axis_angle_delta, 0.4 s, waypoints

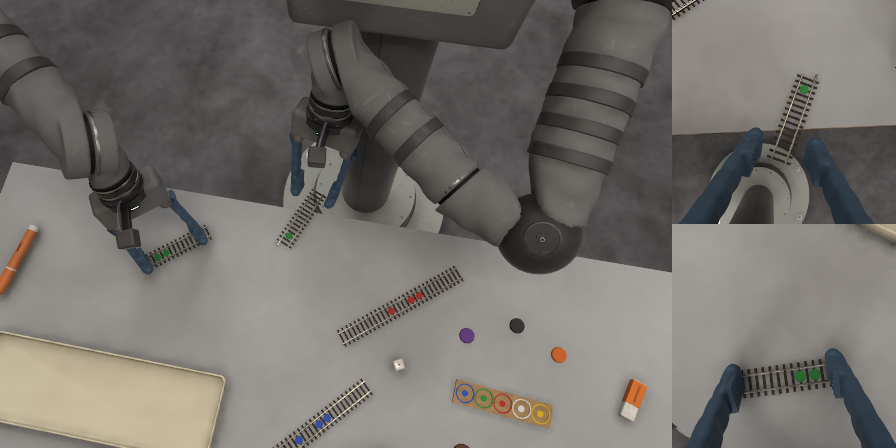R 405 -318 20, 29 23 -93, 61 -79 0, 84. L 277 -96 44, 42 -9 -90, -22 -98 0, 44. Camera 561 -25 838, -28 -3 -96, -15 99 1

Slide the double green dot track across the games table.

right position: -3.3 -2.9 -0.4; rotation: -0.02 0.00 1.00 19.5; gripper: 8.4
left position: -0.5 0.2 -0.5; rotation: -0.01 -0.03 -1.00 11.8
